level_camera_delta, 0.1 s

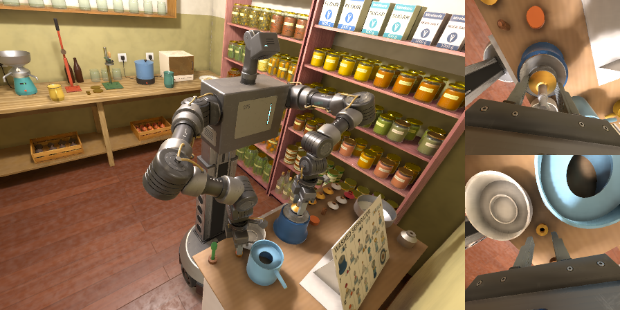R 102 771 560, 10 99 2, 19 0 -98, 35. L 338 679 697, 0 100 0, 6 0 -100, 52. Base. Camera 1685, 6 55 83, 99 -11 0

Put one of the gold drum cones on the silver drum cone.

R500500500 L500500500500500500507 B500500500
